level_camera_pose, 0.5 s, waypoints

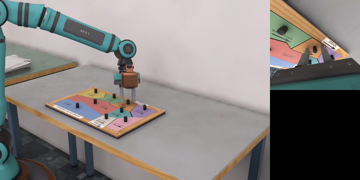R -32 555 1323, 6 94 -32, 98 0 18, 38. Camera 586, 0 36 93, 100 0 0
R492639581506594468598500518038

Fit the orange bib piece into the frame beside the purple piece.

R492619581
